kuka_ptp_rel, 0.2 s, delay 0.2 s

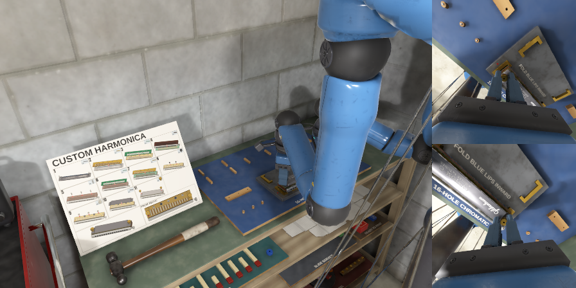R joints -24 -5 114 0 -109 151, 367 -84 74, -1 1 -100, 81 -59 -1, 15. L joints -24 -6 114 0 -109 -116, 366 86 73, 0 0 -100, 64 -77 0, 15. Torso joints 780. Base. Camera -287 726 757, 74 -43 -51, -53 -85 -5

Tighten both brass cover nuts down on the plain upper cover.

R: GRIP(9.2)
L: PTP_REL {A1 0.03, A2 0.03, A3 -0.21, A4 0.04, A5 0.21, A6 0.12}
L: GRIP(29.6)
